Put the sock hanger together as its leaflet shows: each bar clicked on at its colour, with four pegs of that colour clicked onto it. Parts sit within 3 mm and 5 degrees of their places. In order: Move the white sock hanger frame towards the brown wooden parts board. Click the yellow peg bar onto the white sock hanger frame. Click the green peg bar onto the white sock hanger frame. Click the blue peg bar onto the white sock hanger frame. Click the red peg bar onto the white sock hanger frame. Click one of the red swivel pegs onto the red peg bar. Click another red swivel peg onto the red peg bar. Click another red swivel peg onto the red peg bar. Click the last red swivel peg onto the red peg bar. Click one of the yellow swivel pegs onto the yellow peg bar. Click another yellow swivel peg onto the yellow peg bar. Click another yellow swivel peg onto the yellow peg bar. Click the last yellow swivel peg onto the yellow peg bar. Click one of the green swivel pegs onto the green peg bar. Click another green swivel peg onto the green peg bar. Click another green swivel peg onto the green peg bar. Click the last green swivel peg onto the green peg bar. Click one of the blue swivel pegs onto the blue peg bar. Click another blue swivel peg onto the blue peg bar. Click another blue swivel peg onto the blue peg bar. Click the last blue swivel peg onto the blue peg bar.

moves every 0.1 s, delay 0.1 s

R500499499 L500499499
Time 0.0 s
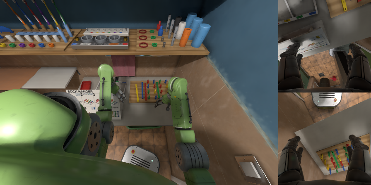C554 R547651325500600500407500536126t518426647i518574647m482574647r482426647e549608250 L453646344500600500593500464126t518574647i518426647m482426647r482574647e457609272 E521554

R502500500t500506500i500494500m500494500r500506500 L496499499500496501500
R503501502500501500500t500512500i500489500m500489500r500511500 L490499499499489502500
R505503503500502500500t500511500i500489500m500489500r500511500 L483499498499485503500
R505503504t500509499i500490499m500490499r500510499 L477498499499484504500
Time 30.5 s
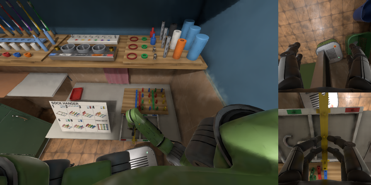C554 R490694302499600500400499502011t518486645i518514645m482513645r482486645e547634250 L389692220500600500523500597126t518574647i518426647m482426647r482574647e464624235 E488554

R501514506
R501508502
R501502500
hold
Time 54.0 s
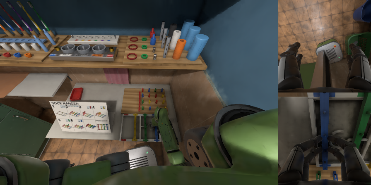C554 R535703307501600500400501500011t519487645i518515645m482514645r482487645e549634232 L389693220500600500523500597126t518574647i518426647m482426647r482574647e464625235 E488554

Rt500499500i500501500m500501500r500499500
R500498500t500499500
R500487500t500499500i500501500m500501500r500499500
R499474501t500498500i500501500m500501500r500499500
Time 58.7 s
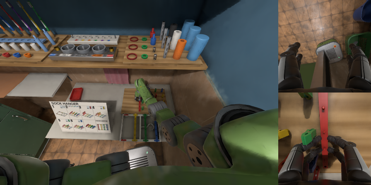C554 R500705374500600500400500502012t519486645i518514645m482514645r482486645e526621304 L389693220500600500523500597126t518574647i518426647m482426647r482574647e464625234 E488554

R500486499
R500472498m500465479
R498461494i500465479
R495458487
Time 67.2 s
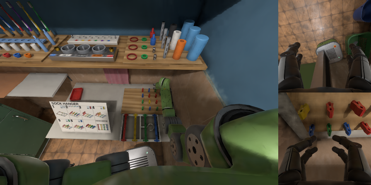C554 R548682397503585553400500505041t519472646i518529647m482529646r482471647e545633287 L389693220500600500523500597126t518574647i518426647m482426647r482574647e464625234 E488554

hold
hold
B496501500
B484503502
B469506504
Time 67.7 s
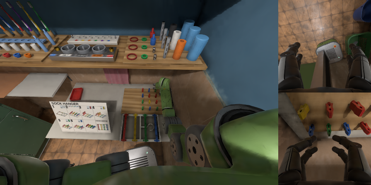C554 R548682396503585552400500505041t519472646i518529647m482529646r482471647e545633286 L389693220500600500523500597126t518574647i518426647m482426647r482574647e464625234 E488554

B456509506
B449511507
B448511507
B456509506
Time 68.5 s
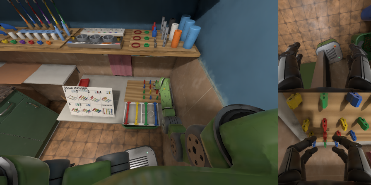C554 R548681399503585553400500505041t519472646i518529647m482529646r482471647e545633291 L389694222500600501523499597126t518574647i518426647m482426647r482574647e464626239 E488554

hold
hold
hold
hold
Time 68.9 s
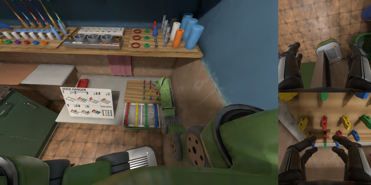C555 R548683396503585552400500505041t519472646i518529647m482529646r482471647e545633285 L389693219500600500523500597126t518574647i518426647m482426647r482574647e464625232 E488554

hold
hold
hold
hold
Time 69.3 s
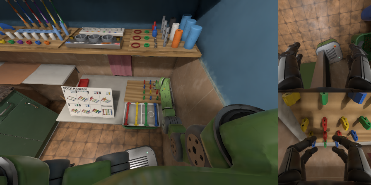C554 R548682397503585553400500505041t519472646i518529647m482529646r482471647e545633288 L389693220500600501523499597126t518574647i518426647m482426647r482574647e464625235 E488554

hold
L500502498
Re500504501 L500505498e500505500
R500498499e500507501 L500507499e500508500
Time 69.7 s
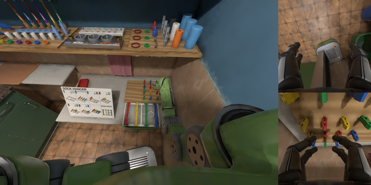C554 R548682397503585552400500505041t519472646i518529647m482529646r482471647e545633286 L389693220500600500523500597126t518574647i518426647m482426647r482574647e464625234 E488554

Re500509502 L500508500e500510500
Re500509502 L500510500e500511500
Re500511502 L500513499e500513500
Re500512502 L500515498e500515500
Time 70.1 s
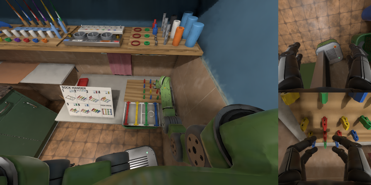C554 R548678397503585553400500505041t519472646i518529647m482529646r482471647e545632287 L389693220500600500523500597126t518574647i518426647m482426647r482574647e464626234 E488554

Re500513502 L500517498e500517500
Re500513503 L500518499e500518500
Re500513503 L500519500e500517500
Re500512504 L500521500e500517500
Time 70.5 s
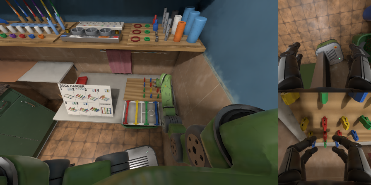C554 R548671397503585553400500505041t519472646i518529647m482529646r482471647e545631288 L389694220500600500523500597126t518574647i518426647m482426647r482574647e464626235 E488554

Re500512504 L500518499e500516500
Re500512504 L500516499e500515500
Re501512504 L500514499e501515501
Re501511504 L501515499e501516501
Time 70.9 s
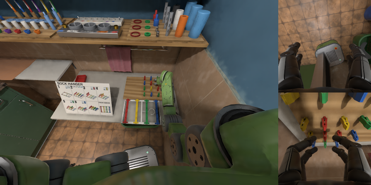C554 R548665397503585553400500505041t519472646i518529647m482529646r482471647e545630289 L389695220500600500523500597126t518574647i518426647m482426647r482574647e464626234 E488554

Re501510504 L500514499e501515501
Re500509504 L500513499e500513500
Re500509504 L500512499e500512500
Re500509504 L500513499e500512500
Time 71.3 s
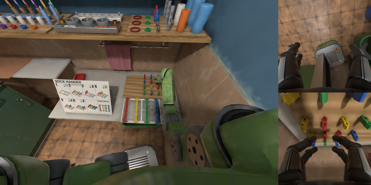C554 R548659397503585553400500505041t519472646i518529647m482529646r482471647e545629290 L389696220500600500523500597126t518574647i518426647m482426647r482574647e464627234 E488554

Re501508504 L500512499e500512500
Re501507504 L500510499e501511500
Re501507503 L500510499e501511500
Re500507503 L500510499e501510500
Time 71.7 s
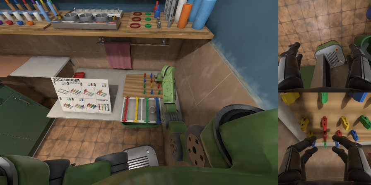C554 R548654397503585553400500505041t519472646i518529647m482529646r482471647e545628292 L389696220500600500523500597126t518574647i518426647m482426647r482574647e464627234 E488554

Re500506503 L500510499e500510500
Re500505503 L500508499e500508500
Re500505503 L500507500e500507500
Re501505503 L500507500e501507500
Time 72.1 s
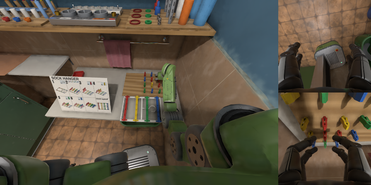C554 R548651397503585553400500505041t519472646i518529647m482529646r482471647e545627293 L389696220500600500523500597126t518574647i518426647m482426647r482574647e464627234 E488554

Re501505503 L500507499e500508500
Re501504503 L500507499e500508500
Re500504502 L500507499e500507500
Re500504502 L500506499e500506500
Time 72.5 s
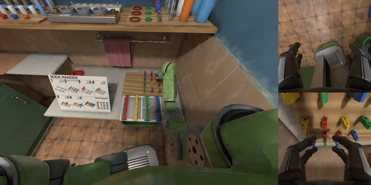C554 R548648397503585553400500505041t519472646i518529647m482529646r482471647e545626294 L389696220500600500523500597126t518574647i518426647m482426647r482574647e464628234 E488554

Re500504502 L500505499e500505500
Re500503502 L500505499e501505500
Re500503502 L500505500e501505500
Re501503502 L500505499e501505500
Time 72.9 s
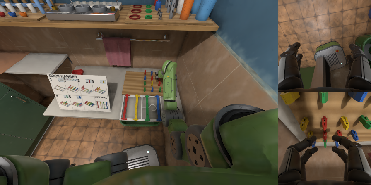C554 R548645397503585553400500505041t519472646i518529647m482529646r482471647e545625294 L389696220500600500523500597126t518574647i518426647m482426647r482574647e464628234 E488554

Re501503502 L501505499e501505500
Re500502502 L500505499e501505500
Re500502501 L500504500e500504500
R500500499e500502501 L500503500e500503500
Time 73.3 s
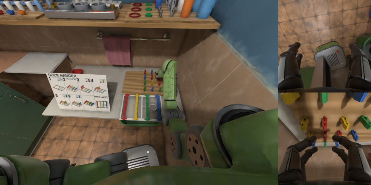C554 R548644397503585553400500505041t519472646i518529647m482529646r482471647e545625295 L389697220500600500523500597126t518574647i518426647m482426647r482574647e464628234 E488554

Re500502501 L500503499e501502500
Re500505503 L500503499e500507500
L500507499e500511500
L500509499e500512500
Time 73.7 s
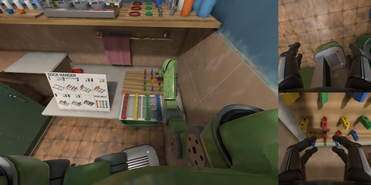C554 R548642397503585553400500505041t519472646i518529647m482529646r482471647e545624295 L389696220500600500523500597126t518574647i518426647m482426647r482574647e464628234 E488554

L500509499e500509500
L500507500e500507500
L500504500e500505500
L500502499
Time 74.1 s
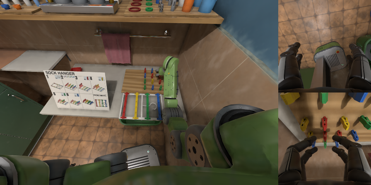C554 R548638397503585553400500505041t519472646i518529647m482529646r482471647e545623297 L389696220500600500523500597126t518574647i518426647m482426647r482574647e464628234 E488554

hold
L500500499
R500500499
hold
R500501499t500501500i500498500m500499500r500502500e500505502 Le500507500
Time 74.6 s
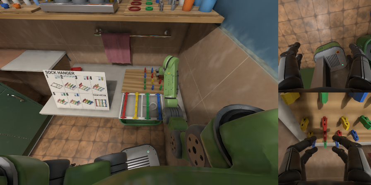C554 R548638397503585553400500505041t519472646i518529647m482529646r482471647e545622297 L389696220500600500523500597126t518574647i518426647m482426647r482574647e464628234 E488554

R500513498t500507500i500493500m500493500r500507500
R499529498t500511500i500488500m500489500r500512500
R499534498500499500500t500511500i500488500m500489500r500512500
R499531497t500511500i500489500m500488500r500512500
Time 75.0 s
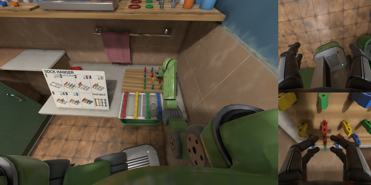C554 R548642397503585552400500505028t519478646i518522647m482523646r482477647e545624296 L389694220500600500523500597126t518574647i518426647m482426647r482574647e464628234 E488554

R500517498t500504499i500493498m500493498r500507498
Rt500513494i500480491m500480492r500520491
R500491499t500523488i500467481m500471483r500530482
R500478499t500526486i500464478m500471482r500530481
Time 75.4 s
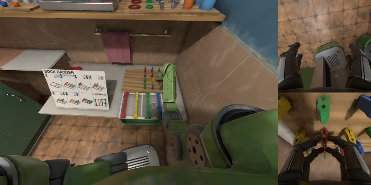C554 R547650396502585552400500504012t519486646i518513646m482506643r482495643e545627293 L389694220500600500523500597126t518574647i518426647m482426647r482574647e464628235 E488554

R495466497t499527486i500463478m500473483
R488461493
R475467487
R463477481m500474484
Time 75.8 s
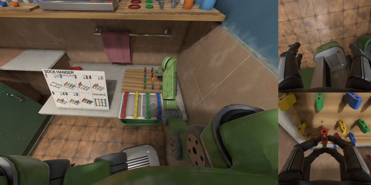C554 R544636394502585553400500504011t518487646i518514646m482506642r482496642e544624295 L389694220500600500523500597126t518574647i518426647m482426647r482574647e464628234 E488554

R456488477
R453495476t501525486i500463478m500475484r500525484
R452499476
R453500476
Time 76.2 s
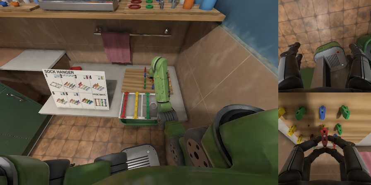C554 R526632385502585553400500504011t519487646i518514646m482506642r482496642e538623292 L389694220500600500523500597126t518574647i518426647m482426647r482574647e464628235 E488554

R454500476
R454500475
R453499475
R454500476
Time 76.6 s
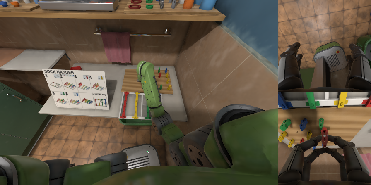C554 R508632377503585553400500504011t519487646i518514646m482506642r482496642e531625286 L389694220500600500523500597126t518574647i518426647m482426647r482574647e464628235 E488554

R454500476
R454500476
R455503476
R457507477
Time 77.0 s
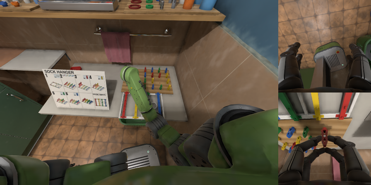C554 R486632365503585553400500505011t519487646i518514646m482506642r482496642e523624283 L389694220500600500523500597126t518574647i518426647m482426647r482574647e464628235 E488554

R464513481
R474518486
R486521491
R494519496
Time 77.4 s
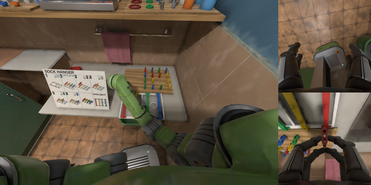C554 R473639358503585552400501505011t519487646i518514646m482506642r482496642e518625280 L389694220500600500523500597126t518574647i518426647m482426647r482574647e465628235 E488554

R498512498
hold
R501500499
hold
hold
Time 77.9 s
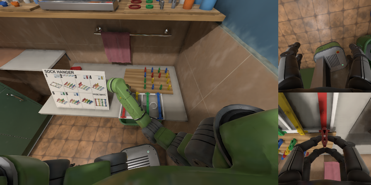C554 R471643358502585552400500504011t519487646i518514646m482506642r482496642e518627278 L389694220500600500523500597126t518574647i518426647m482426647r482574647e464628235 E488554

hold
hold
R502499499
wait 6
R501499499500498500500
R501500499500497501500
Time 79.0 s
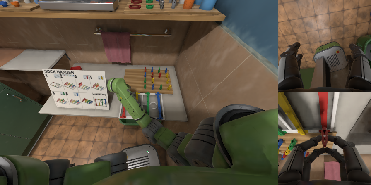C554 R472643358502585552400500504011t519487646i518514646m482506642r482496642e518627278 L389694220500600500523500597126t518574647i518426647m482426647r482574647e464628235 E488554

R501502499
R501505499500499500500
R501508499
R501511499
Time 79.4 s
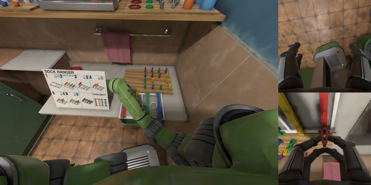C554 R472644358500585552400500501011t519487646i518514646m482506642r482496642e519628277 L389694220500600500523500597126t518574647i518426647m482426647r482574647e464628235 E488554

R501513499
R501515499
R501514500
R501509500m500474483r500526483
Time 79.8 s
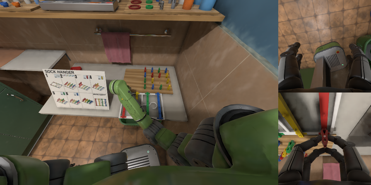C554 R471647358500585553400500501011t519488645i518514646m482506642r482496642e520629277 L389695220500600501523499597126t518574647i518426647m482426647r482574647e464629235 E488554

R501501500
R501494500
R501493500
hold
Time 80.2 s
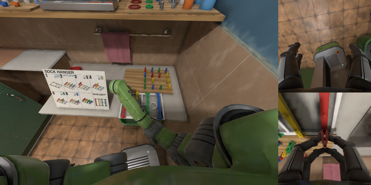C554 R471647358500585552400500501011t519487645i518514646m482506642r482496642e519629277 L389694220500600500523500597126t518574647i518426647m482426647r482574647e464628235 E488554

Ri500462477
hold
R501498499
hold
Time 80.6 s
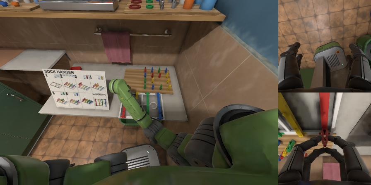C554 R472645358500585552400500501011t519488645i518514646m482506642r482496642e519629277 L389694220500600500523500597126t518574647i518426647m482426647r482574647e464628235 E488554

Rt499519490i500470484m500479488r500520488
R501500499t500507497i500489496m500493497r500507497
R501502499t500499500i500501500m500501500r500499500
R501501499t500499500i500501500
R501496499t500499500i500501500m500501500r500499500
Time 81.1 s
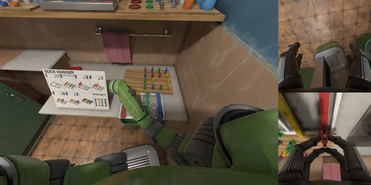C554 R472646358500585552400500501015t519486646i518516647m482507643r482494643e520629277 L389694220500600500523500597126t518574647i518426647m482426647r482574647e464628235 E488554

R501486499t500498500i500501500m500502500r500499500
R502478501t500494500i500505500m500507501r500492501
R511476509t500488500i500511499m500515502r500483502
R521480519t500489501i500511500m500517503r500482503
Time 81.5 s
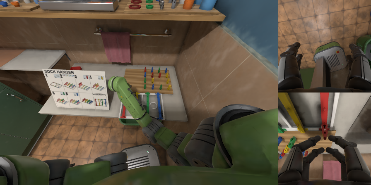C554 R472641358500585552400500501019t519483646i518518647m482510643r482492643e518627278 L389694220500600500523500597126t518574647i518426647m482426647r482574647e464628235 E488554

R530488528m500513502r500486502
R536494533500501500500
R538498535m500504501r500496501
R538498535500501500500
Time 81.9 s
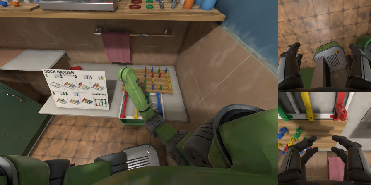C554 R485635371501585552400500502040t519472647i518528647m482527646r482473646e521624285 L389694220500600500523500597126t518574647i518426647m482426647r482574647e464628235 E488554

R538499534
R538498535501501500500t499499500r500499500
R539499535
R538499535501501500500
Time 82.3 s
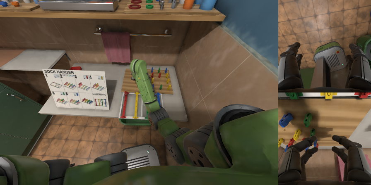C554 R500635386501586552400500503041t518471647i518528647m482529647r482471646e526622293 L389694220500600500523500597126t518574647i518426647m482426647r482574647e464628235 E488554

R538500535
R538499535501501500500
R538500534
R536500534501501500500
